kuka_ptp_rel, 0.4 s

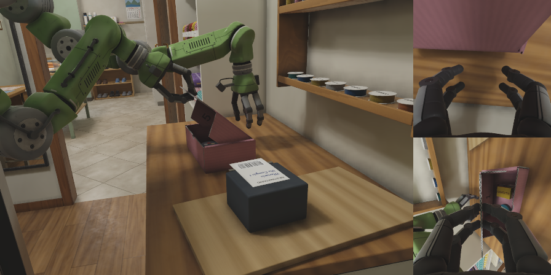R joints -44 -39 66 101 113 108 0, 466 -20 1043, 77 -2 -64, -64 2 -77, 0, tips 19 -8 145, 18 5 145, -18 5 145, -18 -8 146. L joints -16 41 25 37 137 120 63, 670 42 927, 10 0 -99, 3 100 1, 69, tips 19 43 147, 18 -42 147, -18 -42 147, -18 42 147. Torso joints 722. Base. Camera 257 -815 1193, 28 90 -32, 95 -32 -6

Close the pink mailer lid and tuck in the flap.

R: PTP_REL {A1 -1.90, A2 -0.79, A3 -3.83, A4 2.61, A5 -1.19, A6 -5.42, A7 4.89}
L: PTP_REL {A1 -3.67, A2 -3.61, A3 2.11, A4 2.78, A5 -1.61, A6 2.13, A7 2.33}
L: GRIP(81.3)
L: SET_thumb({thumb_x 0.0, thumb_y 1.8, thumb_z 0.0})
L: SET_index({index_x 0.0, index_y -1.5, index_z 0.0})
L: SET_middle({middle_x 0.0, middle_y -1.5, middle_z 0.0})
L: SET_ring({ring_x 0.0, ring_y 1.5, ring_z 0.0})
